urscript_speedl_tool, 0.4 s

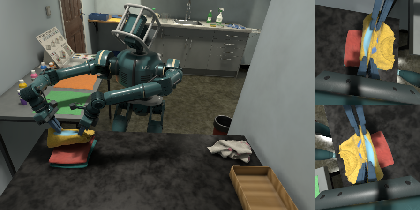R -427 657 792, 46 89 -4, -6 -1 -100, 5. L -318 658 783, -46 89 2, 6 1 100, 8. Base. Camera 1540, 4 52 85, 100 -8 0

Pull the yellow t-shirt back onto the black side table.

speedl(in_tool([0.056, -0.067, -0.073, 0.00, 0.00, 0.00]), a=5) # right
rq_move(255) # right
speedl(in_tool([0.028, 0.065, -0.089, 0.00, 0.00, 0.00]), a=5) # left
rq_move(243) # left
set_base([0.000, 0.000, 0.000])
